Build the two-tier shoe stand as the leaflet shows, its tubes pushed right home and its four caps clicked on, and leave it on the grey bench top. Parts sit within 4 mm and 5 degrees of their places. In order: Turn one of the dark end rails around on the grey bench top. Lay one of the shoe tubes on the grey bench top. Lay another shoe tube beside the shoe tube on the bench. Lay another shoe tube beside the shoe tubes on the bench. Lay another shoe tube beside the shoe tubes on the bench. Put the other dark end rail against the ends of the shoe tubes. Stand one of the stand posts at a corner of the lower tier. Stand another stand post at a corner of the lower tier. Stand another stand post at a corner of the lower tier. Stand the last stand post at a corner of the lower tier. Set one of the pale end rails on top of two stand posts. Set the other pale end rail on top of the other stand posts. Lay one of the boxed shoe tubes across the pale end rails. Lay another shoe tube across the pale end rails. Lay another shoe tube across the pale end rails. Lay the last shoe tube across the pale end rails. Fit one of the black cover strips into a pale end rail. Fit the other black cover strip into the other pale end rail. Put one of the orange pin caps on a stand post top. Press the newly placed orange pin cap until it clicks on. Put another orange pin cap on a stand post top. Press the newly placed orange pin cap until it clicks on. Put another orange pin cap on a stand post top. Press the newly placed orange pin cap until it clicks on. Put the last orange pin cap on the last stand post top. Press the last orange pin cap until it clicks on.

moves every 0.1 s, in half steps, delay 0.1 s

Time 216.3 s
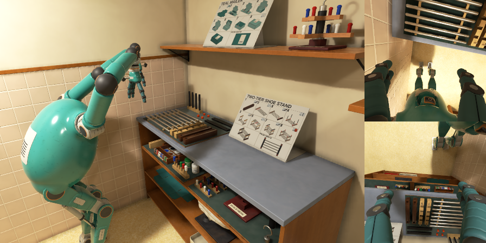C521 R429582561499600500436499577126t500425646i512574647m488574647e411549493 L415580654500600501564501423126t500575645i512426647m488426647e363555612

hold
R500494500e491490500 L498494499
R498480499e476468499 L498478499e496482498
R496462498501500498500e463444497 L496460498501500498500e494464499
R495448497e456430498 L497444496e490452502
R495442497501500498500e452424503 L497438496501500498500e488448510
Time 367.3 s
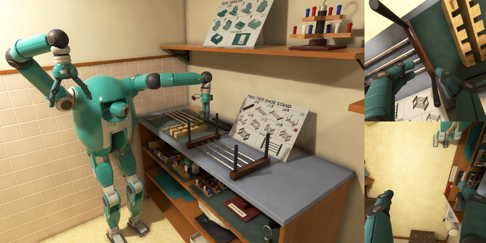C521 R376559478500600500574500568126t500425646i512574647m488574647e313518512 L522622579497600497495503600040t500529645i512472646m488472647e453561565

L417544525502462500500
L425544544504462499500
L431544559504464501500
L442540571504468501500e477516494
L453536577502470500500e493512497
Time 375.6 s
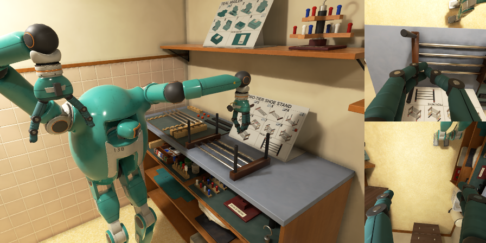C521 R407559396500600500574500567126t500425646i512574647m488574647e344518431 L557609499500600499449501586000t500508644i512496646m488495646e484558484

L454528584500508500500t500515500i500482500
L453530586502508500500e491500496
L453530586502508502500
L453528586502508502500
L453528588502508500500
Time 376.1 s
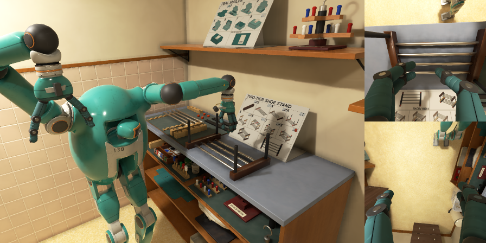C521 R407559396500600500574500567126t500425646i512574647m488574647e344518431 L545617521500600499455501589039t500529645i512473646m488473646e481559482

L453528588502510500500
L453530588500510502500e529498515
L453530586500508502500e536498520
L453528586502508502500e541500523
L453530586502508500500
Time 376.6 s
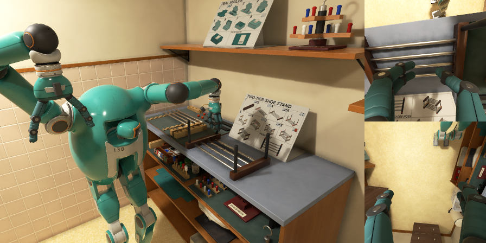C521 R407559396500600500574500567126t500425646i512574647m488574647e343518431 L532624544500600499462501593040t500529645i512472646m488472646e487559485

L455530585502508500500
L455528587502510502500
L453528588502510502500
L453528586500508500500
L454528584500508500500
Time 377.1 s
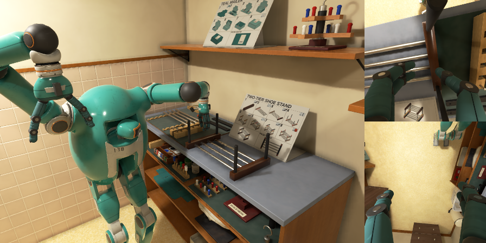C521 R407559396500600500574500567126t500425646i512574647m488574647e344518431 L519632568499600500470500595040t500529645i512472646m488472646e503561496

L457526579502508500500e562510572
L467522563502508500500
L477514543
L488506523
hold
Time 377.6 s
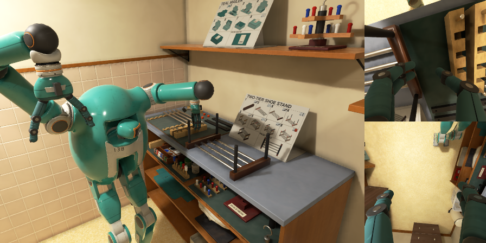C521 R407559397500600500574500567126t500425646i512574647m488574647e344518431 L509638586500600500476500597040t500529645i512472646m488472646e518564513

hold
hold
B501500504
B506499517
B513497535
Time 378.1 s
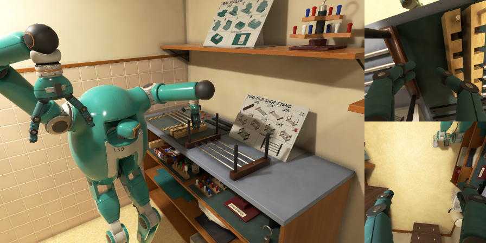C521 R408559396500600500574500568126t500425646i512574647m488574647e344518431 L508638587499600500476500597040t500529645i512472646m488472646e518564514

B520495551
B525495561
B526495564
B525495561
L500502502 B521496553
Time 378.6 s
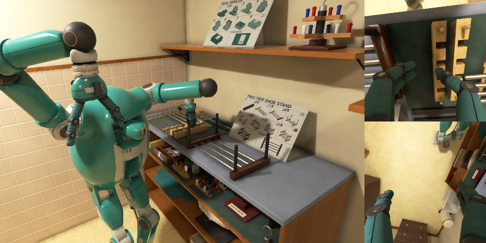C521 R437559391500600500560500580126t500425646i512574647m488574647e368518413 L501638597499600500458500591040t500529645i512472646m488472646e524564528

R498498502 B515497539
B507498520
hold
hold
hold
